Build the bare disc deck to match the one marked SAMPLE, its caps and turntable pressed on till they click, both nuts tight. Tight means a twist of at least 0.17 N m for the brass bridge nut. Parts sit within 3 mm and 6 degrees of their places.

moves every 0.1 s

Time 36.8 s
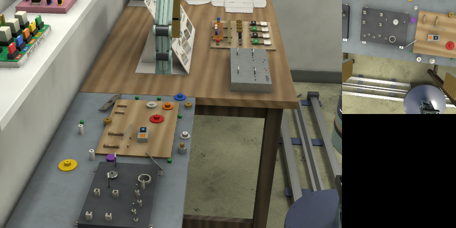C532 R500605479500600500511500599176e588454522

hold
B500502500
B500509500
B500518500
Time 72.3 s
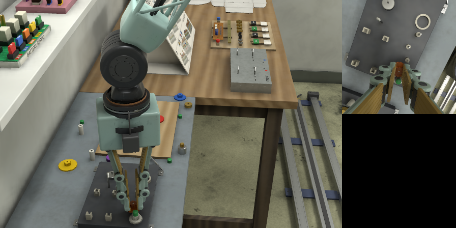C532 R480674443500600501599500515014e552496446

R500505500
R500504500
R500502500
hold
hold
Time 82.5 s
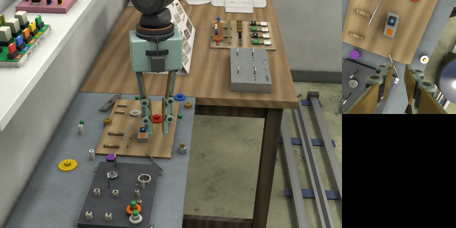C532 R493663502501600493599500511025e566490482

R513504561504505499500
R512506560503505499500
R513507560504505499500
R513507561504505500500
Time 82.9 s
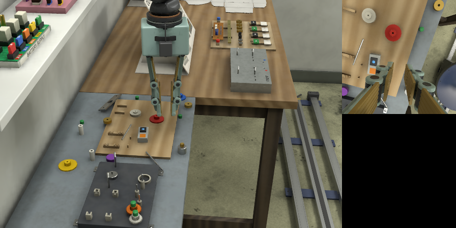C532 R499665528501600495600499503025e568492496

R512508561504505500500
R512509561504505500500
R512508561504505500500
R513508561503505500500
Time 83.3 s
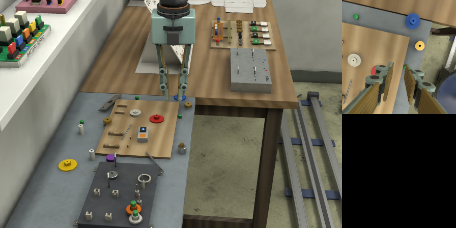C532 R504668554500600497600500496025e570497510

R512508560503505500500
R511508552504504500500
R508508537504503499500
R504509522503502499500
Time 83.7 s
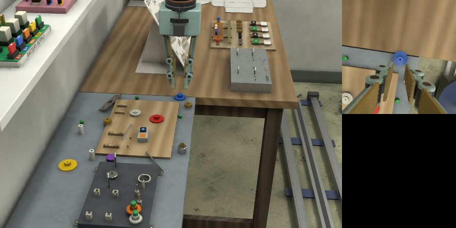C532 R509671576500600498599500490025e571502523

R501514509
R500514502
R499510499
R499505500
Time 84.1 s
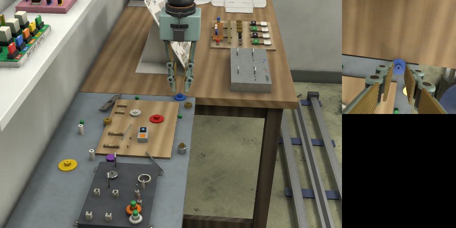C532 R509676578500600499599499489025e569505525

hold
hold
hold
R500502500
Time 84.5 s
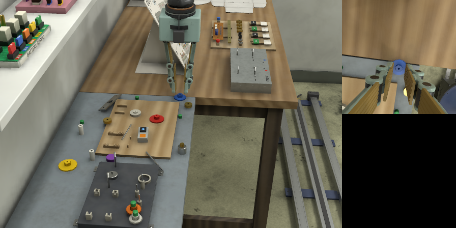C532 R509677578500600500599500489025e569505525

R500505500
R500509500
R500512500
R500510500
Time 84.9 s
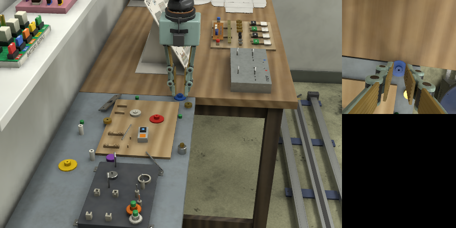C532 R509680578500600500599499489025e567507527

R500506499
R500502499
R500501500
hold
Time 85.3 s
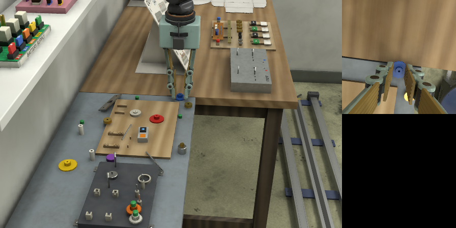C532 R509682578500600500599500489025e566508527

R500500500500500501475
hold
hold
hold
